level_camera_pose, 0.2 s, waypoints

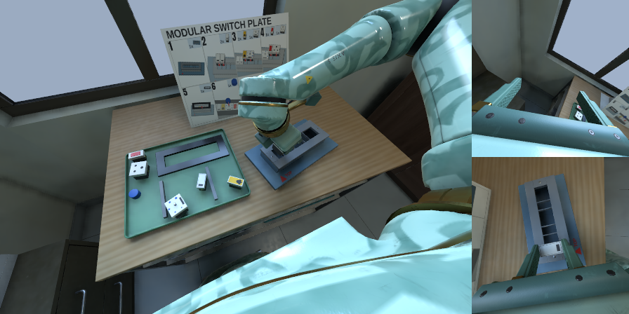R 125 344 267, 39 88 27, 56 0 -83, 43. L -487 38 -14, -48 56 68, 78 -9 62, 110. Base. Head -23 57. Camera 1188, 0 84 54, 100 0 0
R531586317539588527556500417043 L378510246452556568578491562110 B500500500 E500500

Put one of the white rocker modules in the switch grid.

R532587317539588527556500417033 E501500
